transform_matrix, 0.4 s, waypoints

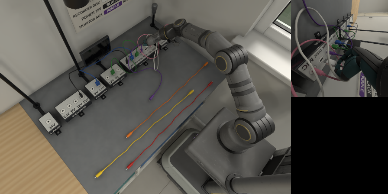R 697 -68 893, 70 -11 -70, 14 99 -1, 0, tips 15 30 91, 16 44 93, 6 38 52. Base. Camera 213 452 1655, 29 -34 -90, -69 -72 5
matrix: -0.697 0.140 0.703 0.697 0.091 0.990 -0.107 -0.068 -0.711 -0.010 -0.703 0.893; gripper: 0.000; thumb: 0.015 0.030 0.091; index: 0.016 0.044 0.093; middle: 0.006 0.038 0.052
base: 0.000 0.000 0.000

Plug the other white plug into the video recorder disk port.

matrix: -0.692 0.089 0.717 0.702 0.041 0.996 -0.084 -0.065 -0.721 -0.028 -0.692 0.878; thumb: 0.017 0.043 0.083; index: 0.019 0.031 0.083
